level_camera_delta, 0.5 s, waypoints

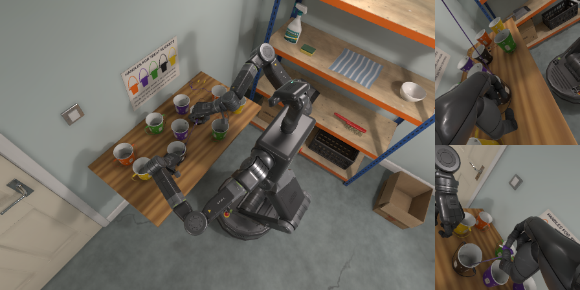R -42 990 732, -30 95 2, -95 -31 3, 0, tips 18 36 106, 19 54 108, 6 45 62, -10 43 56, -22 42 51. L -139 1180 565, 5 100 -2, -45 0 -89, 12, tips 17 -28 106, 17 -66 108, 7 -43 74, -10 -40 66, -21 -39 60. Base. Camera 2143, 6 85 52, 100 -7 0

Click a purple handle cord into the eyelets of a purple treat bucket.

R440417486500489501501t502512495i503485488m500500500r500500500l500500500 L500501500500500500500i500499500m500500500r500500500l500500500 B500500500
